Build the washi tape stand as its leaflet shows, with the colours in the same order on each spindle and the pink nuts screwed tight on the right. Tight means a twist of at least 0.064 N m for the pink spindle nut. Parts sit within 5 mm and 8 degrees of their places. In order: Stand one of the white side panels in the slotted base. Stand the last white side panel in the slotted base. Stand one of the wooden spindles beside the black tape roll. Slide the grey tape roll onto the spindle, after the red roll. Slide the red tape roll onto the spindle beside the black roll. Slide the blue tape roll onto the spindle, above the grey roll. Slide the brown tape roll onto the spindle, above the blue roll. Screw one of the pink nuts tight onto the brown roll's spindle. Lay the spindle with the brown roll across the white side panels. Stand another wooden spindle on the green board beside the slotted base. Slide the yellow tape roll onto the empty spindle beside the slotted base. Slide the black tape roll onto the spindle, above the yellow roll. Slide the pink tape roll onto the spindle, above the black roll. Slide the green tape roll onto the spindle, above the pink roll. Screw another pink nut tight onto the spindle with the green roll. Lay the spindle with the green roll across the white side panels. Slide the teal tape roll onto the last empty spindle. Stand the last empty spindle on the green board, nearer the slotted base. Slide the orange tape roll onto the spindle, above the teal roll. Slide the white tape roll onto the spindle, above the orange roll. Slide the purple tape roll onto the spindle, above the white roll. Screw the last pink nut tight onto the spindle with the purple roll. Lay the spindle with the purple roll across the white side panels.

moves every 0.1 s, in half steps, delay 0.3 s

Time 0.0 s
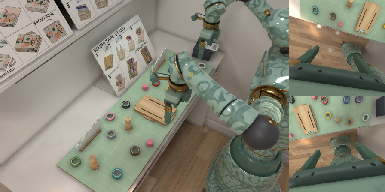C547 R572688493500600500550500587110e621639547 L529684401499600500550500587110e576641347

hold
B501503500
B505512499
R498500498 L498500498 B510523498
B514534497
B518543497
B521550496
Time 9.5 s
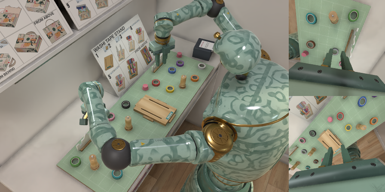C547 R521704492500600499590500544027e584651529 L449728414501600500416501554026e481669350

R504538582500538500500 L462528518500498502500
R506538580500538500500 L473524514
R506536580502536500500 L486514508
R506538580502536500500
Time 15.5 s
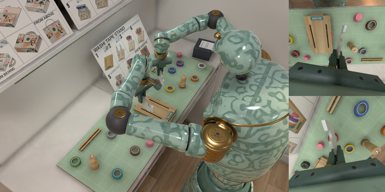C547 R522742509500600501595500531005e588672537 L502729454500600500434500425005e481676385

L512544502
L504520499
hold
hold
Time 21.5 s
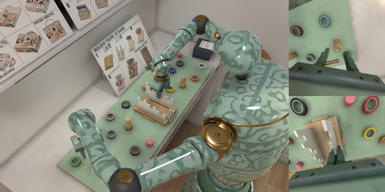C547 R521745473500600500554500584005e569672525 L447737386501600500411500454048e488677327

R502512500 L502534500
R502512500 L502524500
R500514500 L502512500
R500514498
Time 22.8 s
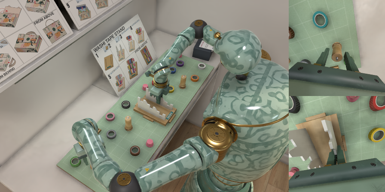C547 R521754473500600500554500584005e568677524 L447748385500600500411500454048e488681327

L500500500500500500460
L502498500500500500490
R500488500 L502486500500500500490
R500474500 L500464500500500500490
R502460500 L503454507500504500500
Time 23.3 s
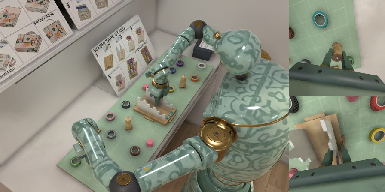C547 R521755473500600501554499584026e567677524 L447748386500600500411500454028e488681327

R502452498 L510460522500512500500
R502450500 L518470548500524500500
R501450506 L528478574498540500500
R502454514498504500500 L535482591498550500500
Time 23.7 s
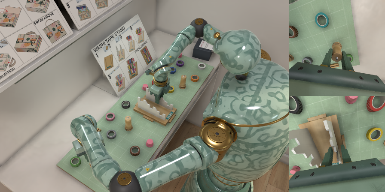C547 R521749473500600501553499584026e568672524 L448741387500600501410500456028e488679328

R504464525498508500500 L538486598500552500500
R504472537500510500500 L539490600502552498500
R503476551500514500500 L539492600502554498500
R505480562500518500500 L537492600502554500500
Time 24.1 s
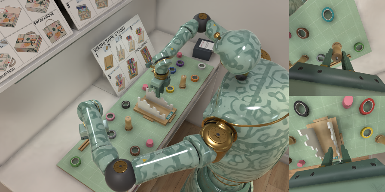C547 R521739475500600500555500583026e572667526 L453736404500600499401500486028e483676341

R507482566500520500500 L537492600502554500500
R506484570500522500500 L539494600500554500500
R508486570500522500500 L539496600500554500500
R508488570500520500500 L537498600502552500500
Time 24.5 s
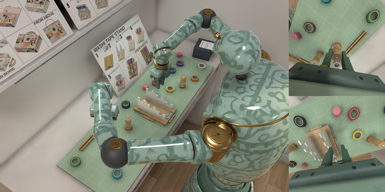C547 R522734487500600500565500576026e580664532 L461735426500600500404500526028e479674359

R506488570502520500500 L537498600502552500500
R506492570502520500500 L538500598502554500500
R506496570500520498500 L537502600502554500500
R507498566500520498500 L537504600502554500500
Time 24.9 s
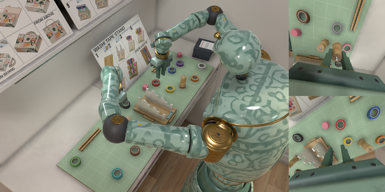C547 R523731503500600500576500565026e588664536 L469734448500600499422501563028e481673380

R506500558500518500500 L537506600502554500500
R504506547500514500500 L538510598502552500500
R504512537502510500500 L536514596502552500500
R502510523502508500500 L528520582502544500500
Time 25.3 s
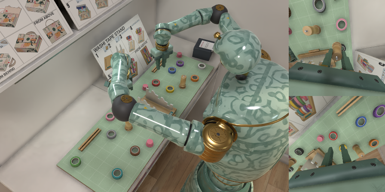C547 R524730518500600500585500553026e593664539 L477735471500600500454501589028e489673403

L520526558502530502500
R500498500 L513522533502518502500
L502510513
hold
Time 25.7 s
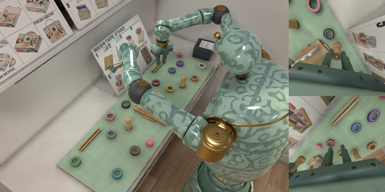C547 R524733525501600500589500546026e595666539 L484739490501600500488500599028e503678422

L498500498500500500500
hold
L500498498
hold
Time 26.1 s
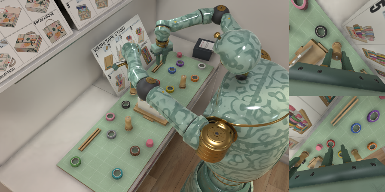C547 R524732525500600500589500546026e595666539 L485741493500600500494500600028e505680424

hold
R502498498 L500498498
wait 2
R500498498
hold
L500500498
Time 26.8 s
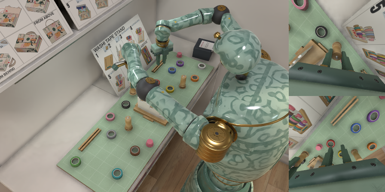C547 R524732525500600500589500546026e595666539 L485741493500600500494500600028e505679424

L500512500
L502524500
L502524500
L502520498
L500510498
hold
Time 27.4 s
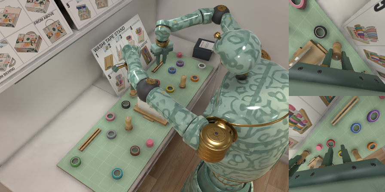C547 R524732525500600500589500546026e595666539 L485745493500600500494500600028e505682424

hold
R500500500500500500534 L500500500498500500532
hold
L502500500500500500500
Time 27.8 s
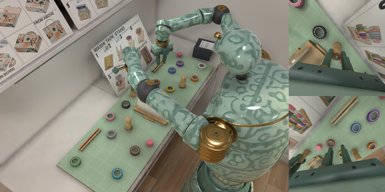C547 R524732525500600500589500546026e595666539 L485746493500600500494500600028e505683424

hold
L500494498
L500474498
R500500498 L499452496
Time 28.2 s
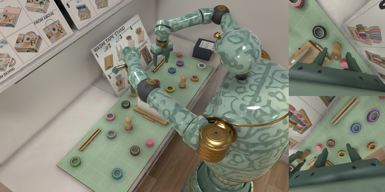C547 R524732525500600500589500546060e595666539 L485747493500600500494500600060e506683425

R496512489 L491448472
R489528480 L480458442500502500500
R484540475 L468476415500504500500
R482548473 L463490400500506498500
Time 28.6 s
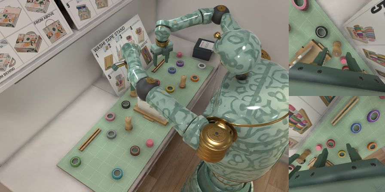C547 R524733524500600500589500546060e594666539 L484739491500600500494500600060e502677421

R484550473 L464498394
R484548475 L464504394498504500500
R487542481 L462510394498504500500
R494532487 L461516396498504500500
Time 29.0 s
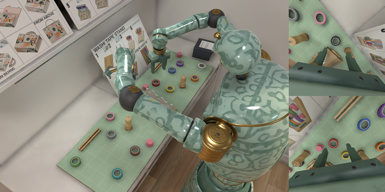C547 R520744518501600500589499546060e588672538 L477736471500600501497499600060e487672399

R497518491 L463520396498506500500
L465524396
L465530400500504498500
R502498500 L468538407500504498500
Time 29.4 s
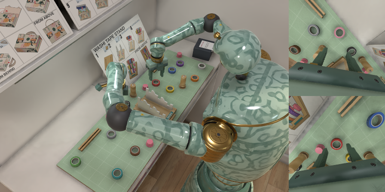C547 R518751515500600500589500546060e585676536 L469739448499600500501500600060e480671378

L476542429498504500500
L485538457
L493522481
hold
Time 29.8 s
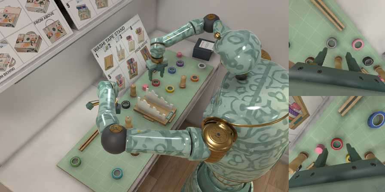C547 R518751515500600500589500546060e585676536 L462747429500600501504499600060e479675361

hold
hold
hold
R500524500 L502524500
R500548500 L502548500
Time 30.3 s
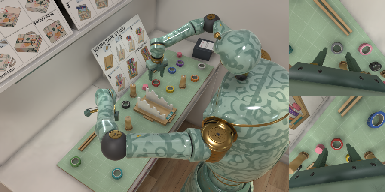C547 R518751515500600500589500546060e585676536 L461750426500600500504500600060e479676359

R500552500 L502550500
R500538500 L500536500
R502518498 L502518498502500500500
L502504498
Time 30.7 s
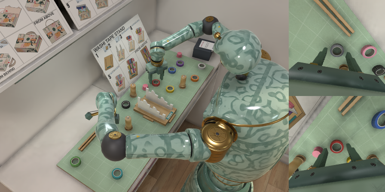C547 R518759515501600500589499546060e584680536 L461758427500600499504501600060e479680360

hold
L500500500
R500500500500500500460 L500500500500500500460
R500500498500500500460 L500498500500500500460
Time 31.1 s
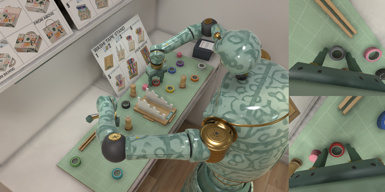C547 R518761515500600500589500546060e584682536 L461760426500600500504500600060e479682360

R502498498500500500460 L502498500500500500460
R502498500500500500490 L502498500500500500490
R500496500500500500490 L502496500500500500490
R496478497500500500490 L502478502500500500490
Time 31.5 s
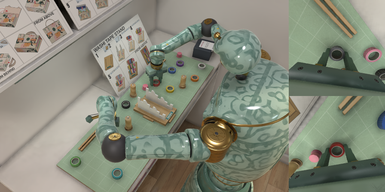C547 R518762515500600500589500546044e583682536 L461760427500600500504500600044e479682361

R491458494 L503458507
R474446483500502500500 L505442517500498500500
R454442474500504500500 L509436528
R438440469500506500500 L512432539
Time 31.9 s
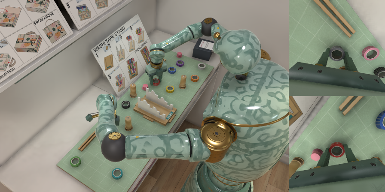C547 R517757515500600500589500546044e583679536 L462756427500600500504500600044e479680360

R433442466500506500500 L512432545500498500500
R433446464500506500500 L514436547
R431450464502506502500 L514446545500498500500
R429454463502506502500 L513464539
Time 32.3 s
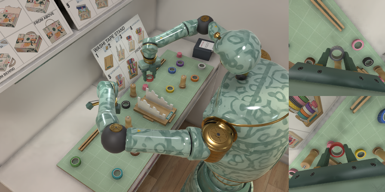C547 R505745508501600500590499543044e573673528 L464741435500600500503500600044e479672366

R431462466500506502500 L511482530500498500500
R444478470 L505494517
R463494479502504502500
R481502491 L502498500
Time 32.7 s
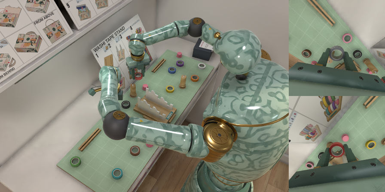C547 R490735500501600500592499538044e560670515 L466733444500600500501500600044e480668374

R496500497500500500500
hold
hold
R507508481
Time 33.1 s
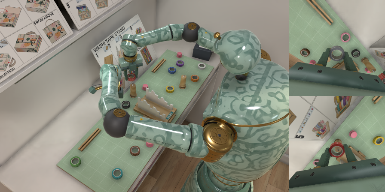C547 R484734497500600500593500537044e556671509 L466733445500600500501500600044e480668375

R514518466
R513524474
R506524489
R503522496
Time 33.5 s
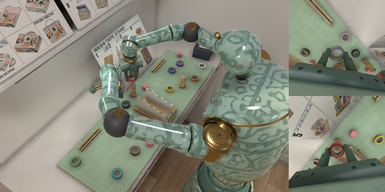C547 R486736494500600500593500537044e556672510 L466733445500600500501500600044e480668375

R500522500
R500526500
R502532500
R502550500
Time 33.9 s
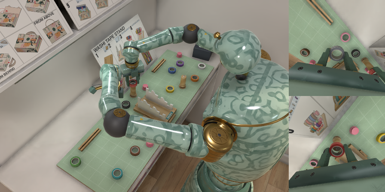C547 R487742492500600500593500537044e556674510 L466733445500600500501500600044e480668375

R500566500
R500556500
R500538500
R502518498
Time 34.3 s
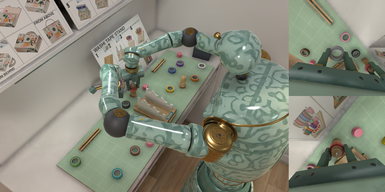C547 R487753492501600500593499537044e555681509 L466733445500600500501500600044e480668375

hold
hold
R500500500
hold
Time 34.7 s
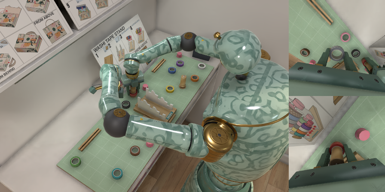C547 R487758492500600500593500537044e555684509 L466733445500600500501500600044e480668375

hold
R502500500500500500516
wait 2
R500498498
R500494498
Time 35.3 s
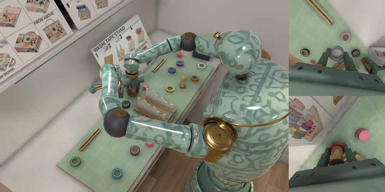C547 R487758492500600500593500537060e555684509 L466733445500600500501500600044e480668375

R500476498
R502452500e504476511
R502426500e506462511
R504414501
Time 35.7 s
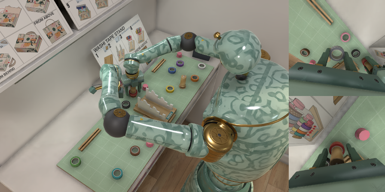C547 R487756492500600500593500537060e555683509 L466733445500600500501500600044e480668375

R514426511500502500500
R530450524500504500500 L504498503
R553474544500506500500 L507498519
R571490561500508500500 L513496539500498502500
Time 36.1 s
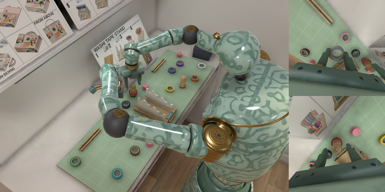C547 R488740493500600500593500537060e557674512 L466733445500600500501500600044e480668375

R579500569500508498500 L519492554
R582506567498508498500 L520492560500498500500
R580512567498508498500 L521492567500496500500
R579516569500508498500 L524492573
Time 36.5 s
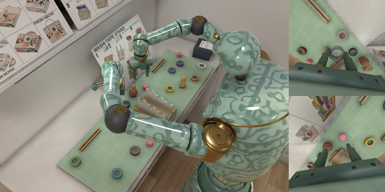C547 R501737506500600501595500532060e571670526 L469732453500600500500500600044e482668382

R579518569500508500500 L525492577502496500500
R580520567500508500500 L523494575
R580522565500508498500 L523496575502498502500
R576524564500508498500 L524500573500496502500
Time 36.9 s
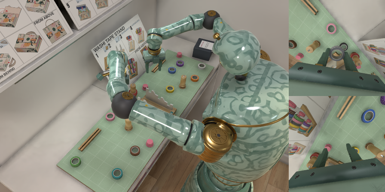C547 R518740521499600500597500526060e588671538 L473731468500600500497501600044e487669398

R576528564500508498500 L520504569
R571530559500508500500 L518506560502498500500
R555530544500506500500 L514510547
R536526529500504498500 L510512534502498502500
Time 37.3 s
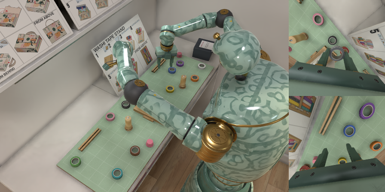C547 R535745535500600500598500520060e605674544 L478731484500600499495501600044e497672415

R518516515 L503508519
L501502506
hold
hold
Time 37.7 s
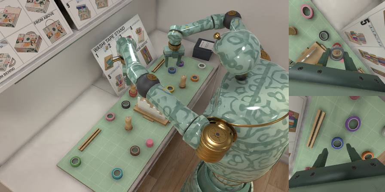C547 R543751543500600500599500517060e613676545 L480733492500600500493500600044e506676425

R500524498 L518506499
R500548498 L536514502
R500548500 L528520501
R500534500 L512522500
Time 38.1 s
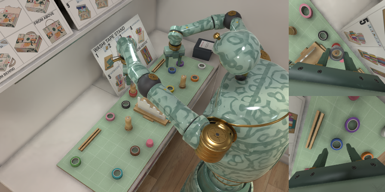C547 R543753543500600500599500517060e613677545 L482734492500600500494500600044e506676424

R500518498 L504522499
L502520498
L500520498
L500524500
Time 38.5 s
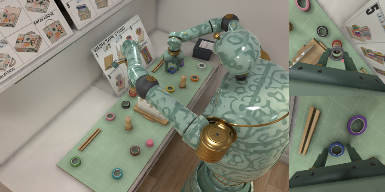C547 R543761543501600500599499517060e611681545 L485739493500600500494500600044e505677423

L502538500
L502550498
L500544500
L500532500
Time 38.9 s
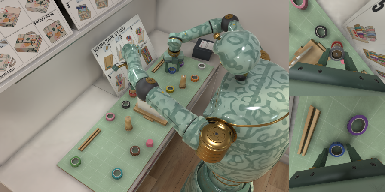C547 R543761543500600500599500517060e612681545 L485745493500600500494500600044e505681424

L502516498
L500504498
hold
hold
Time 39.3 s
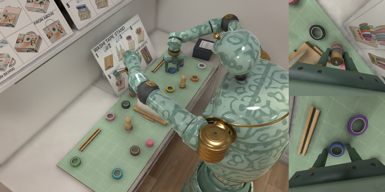C547 R543761543500600500599500517060e612681545 L486753493500600500494500600044e506686424

R500500500500500500460 L502500500500500500516
R500500498500500500460
R502500498500500502460
R502498500500500502490
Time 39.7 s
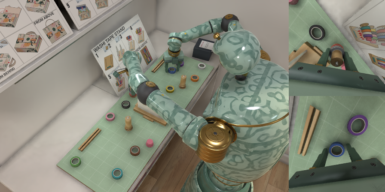C547 R543761543500600500599500517048e611681545 L485753493500600500494500600044e506686424

R500496500500500500490 L500494498
R497484495500500500490 L500472500
R492468490 L498446498
R477460482502498500500 L502426490
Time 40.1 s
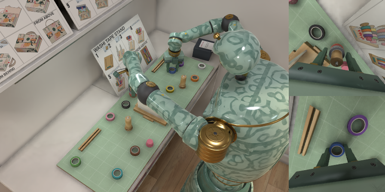C547 R543761543500600500599500517044e612681545 L486752493500600500494500600060e506686424

R462462471500496498500 L502420476500504500500
R450464461500494498500 L502438443498508500500
R443464455500494500500 L504460409498512500500e425462404
R437464452500494502500 L505478391500514498500e424474387
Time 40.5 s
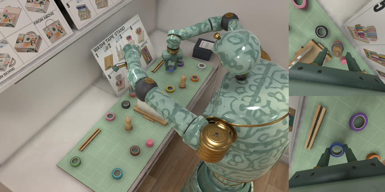C547 R538754539500600500598500518044e608678544 L486738491499600500495500600060e502676420

R436466450500494502500 L506492385500514498500e438482390
R436468450500494500500 L506502385498514498500
R436468450500492500500 L506506387498516498500
R434470450500492500500 L506510387498516498500
